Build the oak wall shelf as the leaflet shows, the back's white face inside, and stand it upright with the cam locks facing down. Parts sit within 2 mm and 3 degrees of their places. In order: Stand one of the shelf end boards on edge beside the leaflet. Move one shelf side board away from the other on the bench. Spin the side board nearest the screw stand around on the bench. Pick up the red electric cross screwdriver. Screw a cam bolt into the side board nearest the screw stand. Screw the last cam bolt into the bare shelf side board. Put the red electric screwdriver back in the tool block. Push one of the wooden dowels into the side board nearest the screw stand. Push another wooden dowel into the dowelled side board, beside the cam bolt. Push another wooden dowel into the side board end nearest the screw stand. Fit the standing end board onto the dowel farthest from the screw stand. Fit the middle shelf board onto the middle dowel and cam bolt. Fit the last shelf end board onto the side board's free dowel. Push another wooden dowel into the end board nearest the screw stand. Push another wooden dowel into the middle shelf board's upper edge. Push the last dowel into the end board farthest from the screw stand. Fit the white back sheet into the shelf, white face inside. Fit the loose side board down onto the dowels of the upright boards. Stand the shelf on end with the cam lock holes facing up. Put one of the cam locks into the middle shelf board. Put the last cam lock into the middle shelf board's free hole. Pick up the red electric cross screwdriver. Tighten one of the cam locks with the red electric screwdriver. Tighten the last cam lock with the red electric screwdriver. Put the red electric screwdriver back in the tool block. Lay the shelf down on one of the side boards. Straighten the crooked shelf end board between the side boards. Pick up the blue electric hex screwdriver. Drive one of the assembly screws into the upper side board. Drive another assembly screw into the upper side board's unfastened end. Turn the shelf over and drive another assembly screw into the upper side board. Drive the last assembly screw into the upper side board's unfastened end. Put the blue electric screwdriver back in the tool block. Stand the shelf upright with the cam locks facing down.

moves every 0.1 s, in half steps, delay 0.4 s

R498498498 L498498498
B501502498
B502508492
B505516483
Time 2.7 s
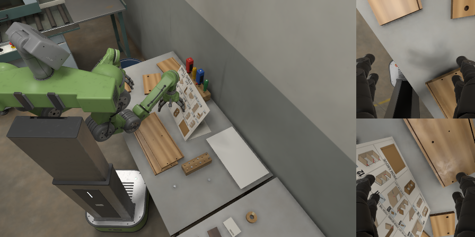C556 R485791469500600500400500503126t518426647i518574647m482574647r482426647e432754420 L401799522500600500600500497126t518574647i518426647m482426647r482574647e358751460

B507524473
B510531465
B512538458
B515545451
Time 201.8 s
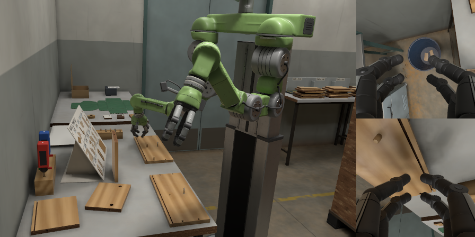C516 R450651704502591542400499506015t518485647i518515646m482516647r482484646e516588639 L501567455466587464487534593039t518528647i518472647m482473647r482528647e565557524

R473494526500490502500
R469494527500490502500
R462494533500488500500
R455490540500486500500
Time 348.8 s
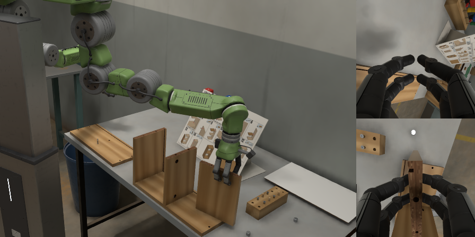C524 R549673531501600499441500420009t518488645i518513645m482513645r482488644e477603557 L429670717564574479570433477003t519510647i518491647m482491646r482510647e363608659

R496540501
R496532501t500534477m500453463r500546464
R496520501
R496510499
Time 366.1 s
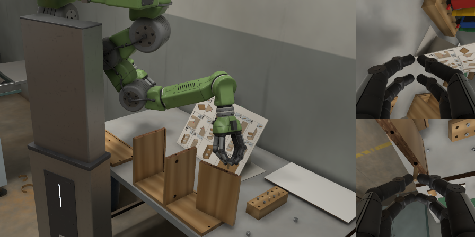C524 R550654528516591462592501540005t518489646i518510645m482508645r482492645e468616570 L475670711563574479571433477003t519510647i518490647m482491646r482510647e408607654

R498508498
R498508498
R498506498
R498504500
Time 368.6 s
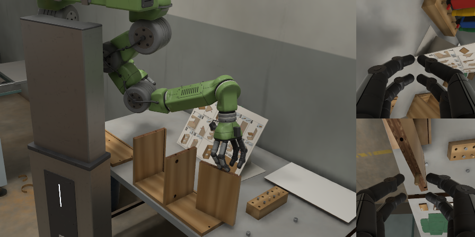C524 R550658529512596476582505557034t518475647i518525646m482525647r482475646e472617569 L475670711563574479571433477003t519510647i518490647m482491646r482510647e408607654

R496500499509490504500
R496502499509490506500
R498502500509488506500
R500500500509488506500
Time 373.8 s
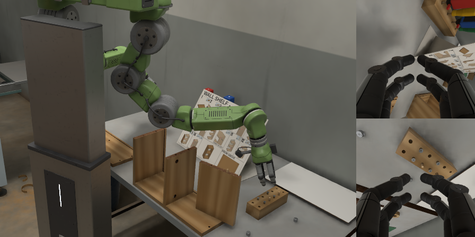C524 R591684548535594495517499599015t518485647i518515646m482516646r482485647e493628564 L476670711563574479571433477003t519510647i518490647m482491646r482510647e408607654

R506514501
hold
R497498497500500498500
hold
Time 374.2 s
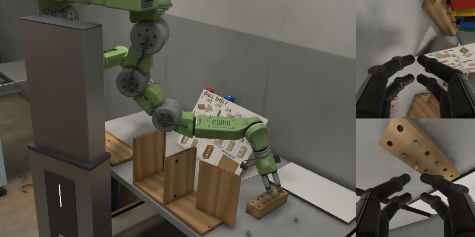C524 R598696551541591496508500600015t518485647i518516646m482516646r482485647e496631564 L476670711563574479571433477003t519510647i518490647m482491646r482510647e408607654

hold
hold
hold
R498498500
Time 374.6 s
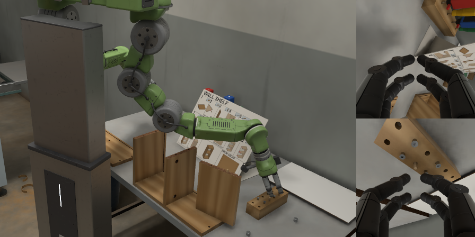C524 R599696551542591497508500600015t518485647i518516646m482516646r482485647e496632564 L476670711563574479571433477003t519510647i518490647m482491646r482510647e408607654

R498498502
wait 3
R498510498e504488499 Le501488504
R498522498
R498528498500498500500
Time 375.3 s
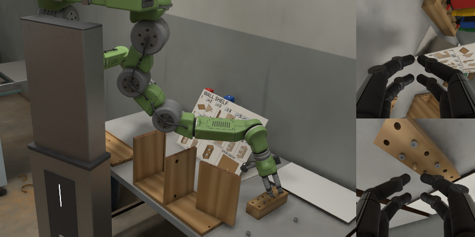C524 R599696552542591497508500600015t518485647i518516646m482516646r482485647e496632564 L476670711563574479571433477003t519510647i518490647m482491646r482510647e408607654

R496528499
R500516498
R498514500
hold
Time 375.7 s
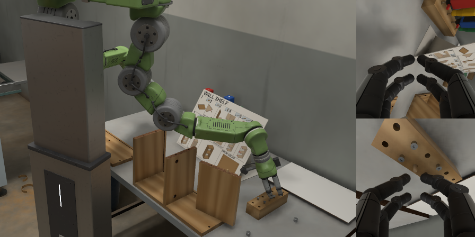C524 R599699551542591497508500600015t518485647i518516646m482516646r482485647e497630564 L476670711563574479571433477003t519510647i518490647m482491646r482510647e408606654

hold
hold
hold
Rt500501500i500499500m500499500r500502500
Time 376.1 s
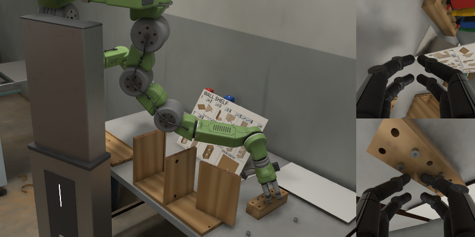C524 R599703551542591497507500600015t518485647i518516646m482516646r482485647e498631564 L476670711563574479571433477003t519510647i518490647m482491646r482510647e408606654

R498498500t500504499i500496499m500495499r500506498
hold
Ri500496499m500496499
Rt500502499i500497499m500497499r500503499
Rt500500501i500501501m500500501r500498502
Rt500503501i500498501m500498501r500501502
Rm500498501
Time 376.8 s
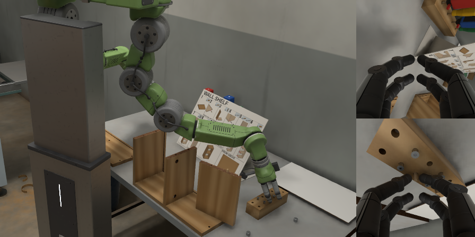C524 R599703551542591497507500600009t518488646i518513646m482512646r482489645e497631564 L476670711563574479571433477003t519510647i518490647m482491646r482510647e408606654

Rt500505500i500496500m500496500r500504500
Rt500499500i500501500m500496500r500505500
Rm500496500r500505500
Rt500505498i500494498m500497498r500504498
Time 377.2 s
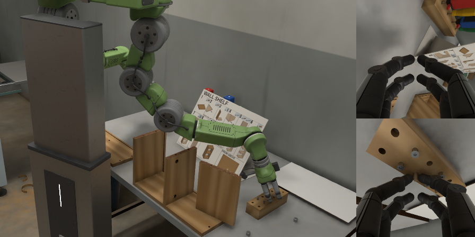C524 R599703551542591497507500600007t518489646i518512646m482511646r482489646e497631564 L476670711563574479571433477003t519510647i518490647m482491646r482510647e408606654

Rm500496498r500504497
hold
hold
R498488500
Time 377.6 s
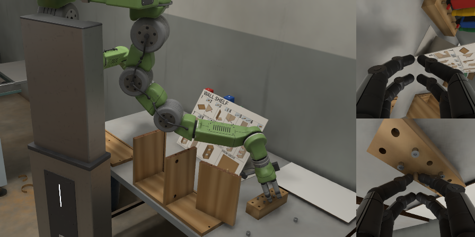C524 R599703551542591497507500600007t518489647i518512647m482507647r482493647e497631564 L476670711563574479571433477003t519510647i518490647m482491646r482510647e408606654

R498476500
R498470498
R498468498
R504450499502498500500
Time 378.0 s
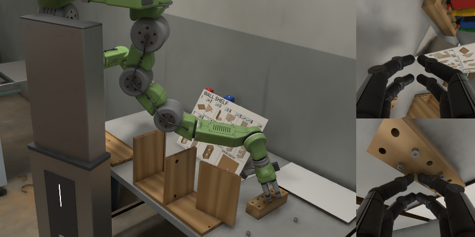C524 R599703551542591497507500600004t518491647i518511647m482507646r482494646e497631564 L476670711563574479571433477003t519510647i518490647m482491646r482510647e408606654

R510434500504496501500
R516432500504494501500
R519440498504494501500
R518444500504492501500
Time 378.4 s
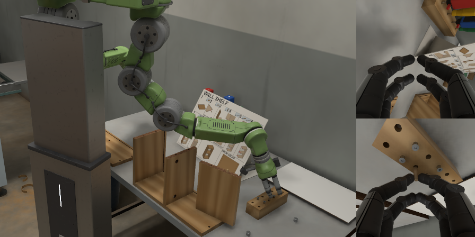C524 R599698551542591497507500600004t518491647i518511647m482507646r482494646e497630564 L476670711563574479571433477003t519510647i518490647m482491646r482510647e408606654

R518446502506490501500
R518446504506488501500
R517444508504486501500
R514444511504484501500
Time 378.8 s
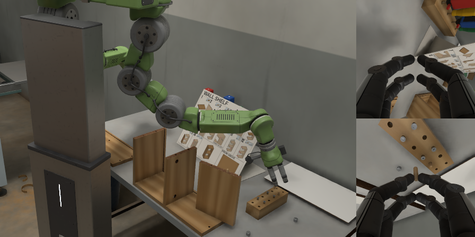C524 R602684552542591501503498600004t518491647i518511647m482507646r482494646e500627563 L476670711563574479571433477003t519510647i518490647m482491646r482510647e408606654

R511440515504480499500
R507436522502474498500
R505432530502468498500
R501438531500468498500
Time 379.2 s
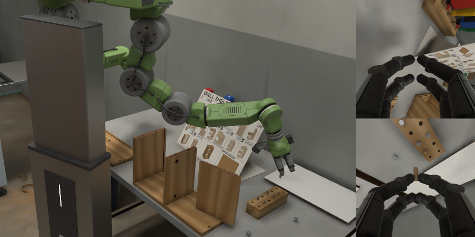C524 R606673553541591507494494600004t518491647i518511647m482507646r482494646e505623562 L476670711563574479571433477003t519510647i518490647m482491646r482510647e408606654

R496450526500474498500
R496470516500484500500
hold
hold
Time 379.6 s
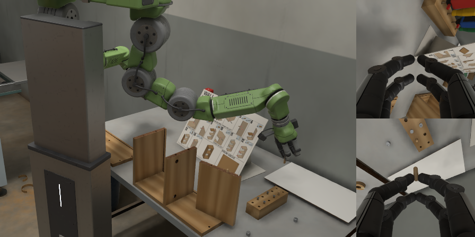C524 R608660558539590517476493597004t518491647i518511647m482507646r482494646e509618561 L476670711563574479571433477003t519510647i518490647m482491646r482510647e408606654

hold
B499502500
R496498499 B495509500
B488519500
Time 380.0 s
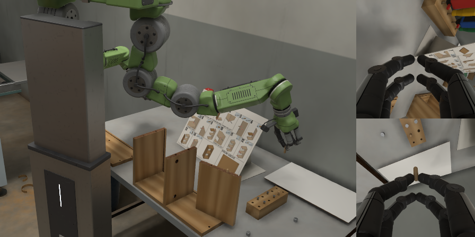C524 R608653562537590521464493593004t518491647i518511647m482507646r482494646e511616561 L476670711563574479571433477003t519510647i518490647m482491646r482510647e408606654

B482529500
B476538500
B472545500
B469551499
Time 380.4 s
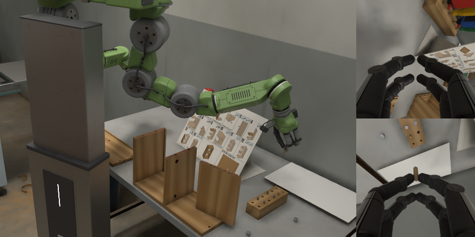C524 R607654562537591521464493593004t518491647i518511647m482507646r482494646e510616561 L474670711563575479571434477003t519510647i518490647m482491646r482510647e407606654

B467554499
B465556500
B465555500
B467553500
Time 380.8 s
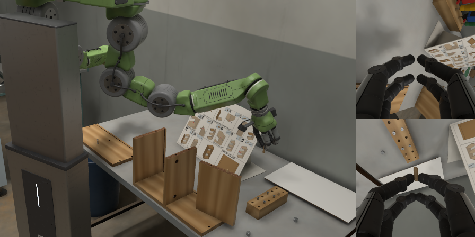C524 R585653561537590521464493593004t518491647i518511647m482507646r482494646e491616560 L453670710563574479571433477003t519510647i518490647m482491646r482510647e388606653

B469550500
B472545500
B477537500
B483529500
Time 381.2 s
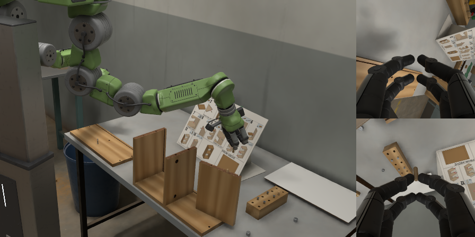C524 R557653559537590521464493593004t518491647i518511647m482507646r482494646e464616558 L425670708563574479571433477003t519510647i518490647m482491646r482510647e361606651

B488520500
B494509500
hold
hold
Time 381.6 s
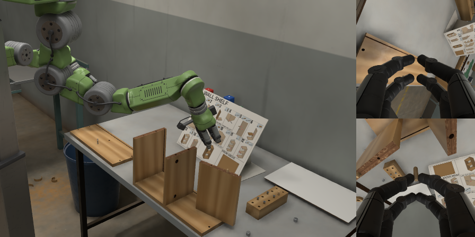C524 R535652558538590521464493593004t518491647i518511647m482507646r482494646e441616557 L402670707564574479570433477003t519510647i518490647m482491646r482510647e338606650

hold
hold
Rt500503499i500493498
hold
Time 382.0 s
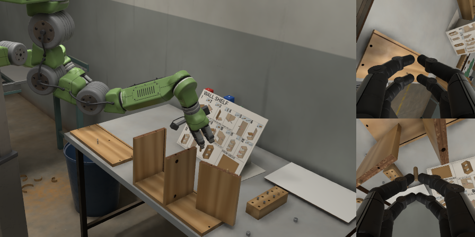C524 R531653557537590521464493593004t518491647i518511647m482507646r482494646e435616557 L399670706564574479570433477003t519510647i518490647m482491646r482510647e332606650

hold
hold
hold
R493488511500490498500
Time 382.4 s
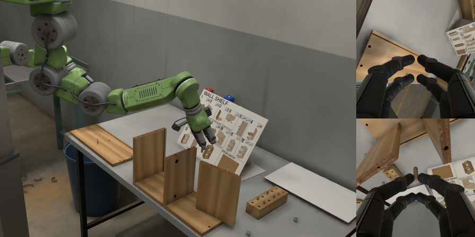C524 R532653557537590521464493593004t518491647i518511647m482507646r482494646e435616556 L400670706563574479571433476003t519510647i518490647m482491646r482510647e332606650

R484476523498478498500
R475476527497472497500
R469484530495470497500
R469496526497474497500
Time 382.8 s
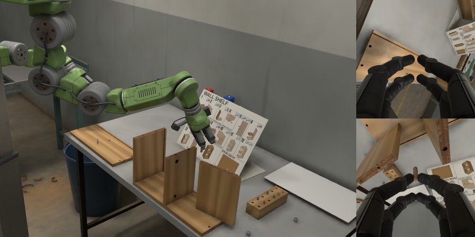C524 R532653558537590522463493593004t518491647i518511647m482507646r482494646e435616556 L399670706563574479571433477003t519510647i518490647m482491646r482510647e332606650

R473506520497480497500
R470518522496482499500
R468524525494480499500
R478516517
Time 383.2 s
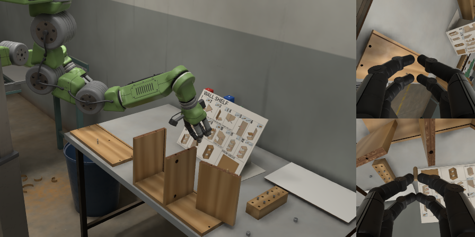C524 R527649564534590526445497583004t518491647i518511647m482507646r482494646e433615558 L399670706563574479571433476003t519510647i518490647m482491646r482510647e332606650

R490504506500496500500
hold
hold
R498502498
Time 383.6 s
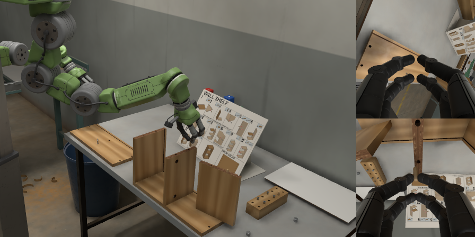C524 R521653569532591527434500575004t518491647i518511647m482507646r482494646e428617559 L400670706563574479571433477003t519510647i518490647m482491646r482510647e332606650

R496508499
R496510499
R496510499
R496510499
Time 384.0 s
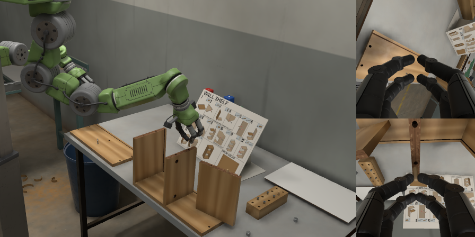C524 R520653569531591528434500575004t518491647i518511647m482507646r482494646e427618559 L399670706563574479571433477003t519510647i518490647m482491646r482510647e332606650

R498508500
R498506500
R498506498
hold
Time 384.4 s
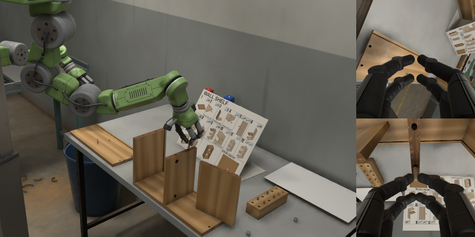C524 R520656569531591528434500575004t518491647i518511647m482507646r482494646e426619560 L399670706563574479571433477003t519510647i518490647m482491646r482510647e332606650

hold
hold
R498498500t500502499i500497498m500498499r500502499
Rt500501500i500500501m500499500r500501500
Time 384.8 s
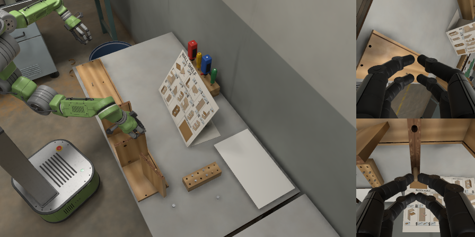C556 R452787431537591520453500588004t518491647i518511647m482507646r482494646e358749444 L367800593557574465563433461003t519510647i518490647m482491646r482510647e288736553

R498498500t500499500i500501500m500501500r500499500
Rt500498500i500502500m500502500r500498500
R496498500498500506500t500497500i500502500m500503500r500498500
R496498498496500510500t500497500i500503500m500503500r500497500
R496500498494500512500t500493499i500508499m500509500r500491500
R496502498492500512500t500489499i500512499m500514500r500486500
R496500498492500514500t500489499m500513500r500486500
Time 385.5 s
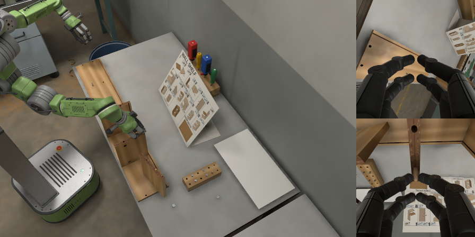C556 R452787431537591520453500588007t518489647i518512647m482508646r482492646e358749444 L367800593557574465563433461003t519510647i518490647m482491646r482510647e288736553

R494500498492500514500i500506500
R496500498492500512500t500498500
R496502500492500512500
R496500498492500514500m500501500
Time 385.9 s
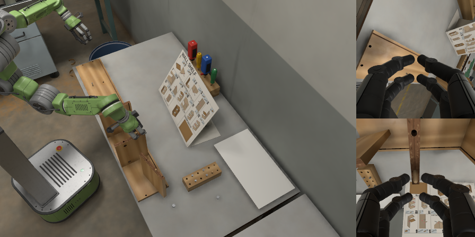C556 R451788431529594516453500588022t518481647i518519646m482516646r482484646e362747444 L367800593557574465563433461003t519510647i518490647m482491646r482510647e288736553

R494502498494500514500
R494500498494500512500
R494500498492500512500
R496500498492500514500
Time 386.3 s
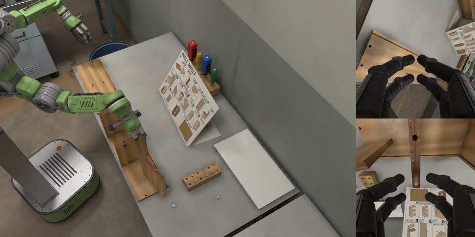C556 R451788431520598510453500588034t518475646i518525646m482524646r482475646e366745444 L367800593557574465563433461003t519510647i518490647m482491646r482510647e288736553

R496502500492500514500
R496508500494500512500
R496518498494500508500
R496538500496500504500
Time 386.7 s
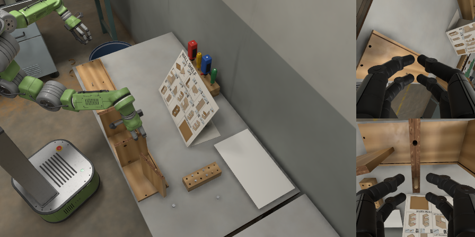C556 R450789430510599505453500588034t518475646i518525646m482525646r482475646e370742444 L367800593557574465563433461003t519510647i518490647m482491646r482510647e288736553

R496556500
R496566500
R496566500
R498560500
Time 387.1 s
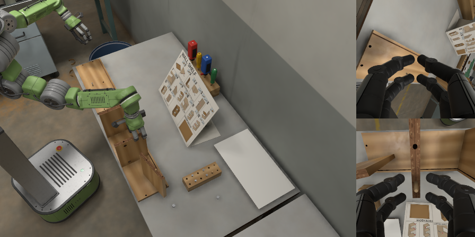C556 R449791430501600500453500588034t518475646i518525646m482525646r482475646e374741444 L367800593557574465563433461003t519510647i518490647m482491646r482510647e288736553

R498554500
R496540500
R496526498
R496522500
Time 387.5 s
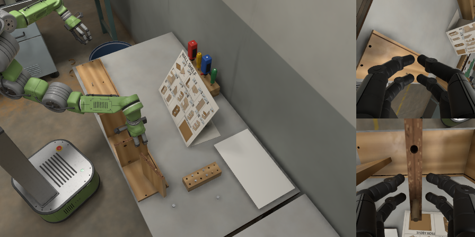C556 R449805430500600500453500588034t518475646i518525646m482525646r482475646e373746444 L367800593557574465563433461003t519510647i518490647m482491646r482510647e288736553

R496528500
R494536500
R494540500
R494544500
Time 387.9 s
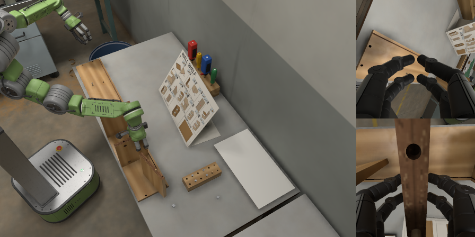C556 R449813430500600499453501588034t518475646i518525646m482525646r482475646e373749444 L367800593557574465563433461003t519510647i518490647m482491646r482510647e288736553

R492550500502500504500
hold
hold
R492542500
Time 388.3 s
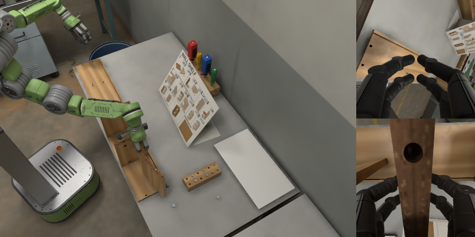C556 R450815430502600499453502588034t518475646i518525646m482525646r482475646e374750444 L366800593557574465563433461003t519510647i518490647m482491646r482510647e288736553

hold
R490542500
hold
R490538500
R490522500
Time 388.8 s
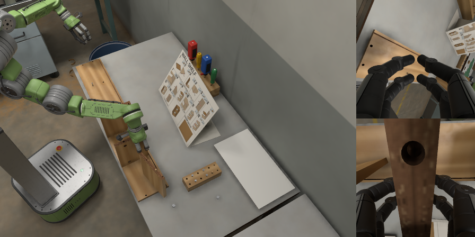C556 R450816430503600499453502588034t518475646i518525646m482525646r482475646e374750444 L366800593557574465563433461003t519510647i518490647m482491646r482510647e288736554

R492502500
R494478500
R496452500
R496422498
R494404500
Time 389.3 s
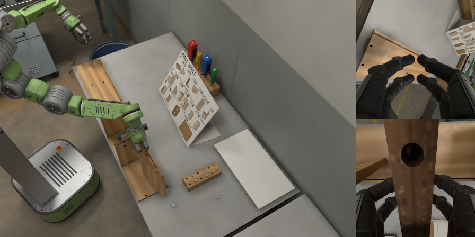C556 R450816430502600499453501588034t518475646i518525646m482525646r482475646e374750444 L366800593557574465563433461003t519510647i518490647m482491646r482510647e288736554

R494402500
R498410500t500502500i500498500m500498500r500502500
R512428504502502502500t500505500i500495500m500492500r500508500
R526446508m500496500r500509500
